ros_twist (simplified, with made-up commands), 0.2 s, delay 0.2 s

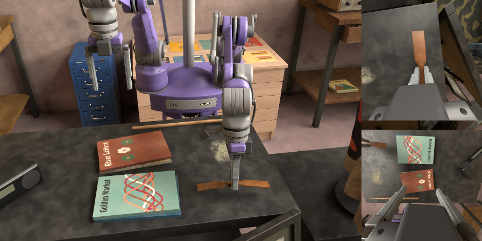R 538 -243 288, 0 0 -100, 0 -100 0, 80. L 683 77 47, 16 1 -99, 99 -3 16, 12. Camera 1355 -79 686, -84 2 -54, 4 100 -3

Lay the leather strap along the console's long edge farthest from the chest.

right_twist: {linear: {x: 0.000, y: 0.000, z: 0.000}, angular: {x: 0.00, y: 0.00, z: 0.00}}
right_gripper: {position: 0.080}
left_twist: {linear: {x: 0.015, y: 0.007, z: -0.058}, angular: {x: -0.02, y: 0.00, z: 0.06}}
left_gripper: {position: 0.001}
